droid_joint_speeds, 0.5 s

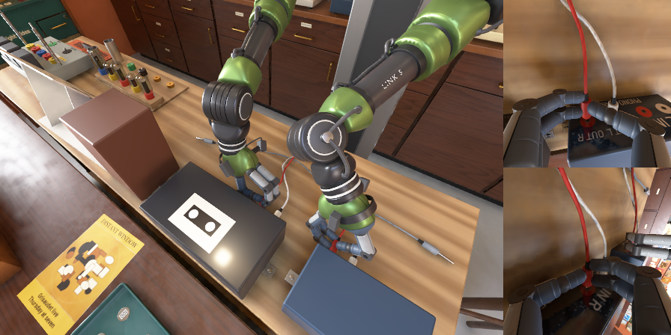R joints -13 19 54 4 -60 -77, 586 0 35, 16 73 -67, -11 69 72, 4, tips 0 -10 126, 12 11 131, -12 11 131. L joints -19 21 51 -51 -82 -64, 585 166 35, 15 16 -98, 12 98 17, 4, tips 0 9 126, 12 -11 131, -12 -12 131. Torso joints 826. Base. Camera 791 149 500, -46 -41 -79, -60 80 -6

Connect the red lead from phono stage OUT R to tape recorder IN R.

[0.01, 0.10, -0.15, 0.01, 0.05, -0.02, 1.00, 0.000, 0.000, 0.000, 0.000, 0.000, 0.000, 0.000, 0.000, 0.000, 0.02, 0.10, -0.17, -0.01, 0.05, 0.04, 1.00, 0.000, 0.000, 0.000, 0.000, 0.000, 0.000, 0.000, 0.000, 0.000, 0.000, 0.000, 0.000, 0.000]
